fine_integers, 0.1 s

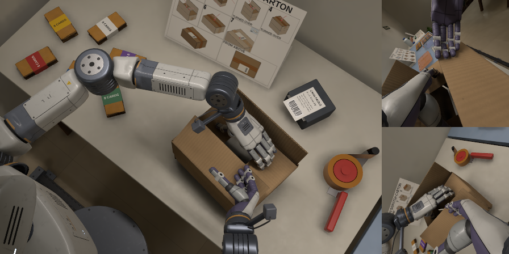R 500 -187 311, 22 95 -24, 64 -32 -70, 96, tips 15 -13 123, 25 109 123, 7 105 126, -11 104 122, -28 105 102. L 597 -141 195, 1 0 -100, -8 100 0, 96, tips 18 37 106, 21 -130 107, 6 -131 108, -13 -131 104, -31 -124 85. Base. Camera 273 -303 1317, 22 25 -94, 76 -65 0
49998,-18713,31081,-18006,-5014,-7042,9600,1514,-1261,12288,2535,10916,12299,659,10498,12591,-1144,10387,12248,-2804,10454,10211,59735,-14083,19512,-1198,31339,-64,9600,1777,3671,10604,2133,-12976,10722,580,-13110,10785,-1265,-13082,10449,-3054,-12408,8461,0,0,0

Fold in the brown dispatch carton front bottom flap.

51586,-19001,29526,-18229,-1658,-5134,9600,1525,-1210,12241,1949,10841,12306,461,11091,12388,-1297,10808,12143,-2796,10435,10234,59999,-13994,19150,-1216,31360,-49,9600,1643,3525,10718,2136,-12962,10738,484,-13026,10849,-1259,-13074,10423,-3056,-12465,8337,1,-11,-3
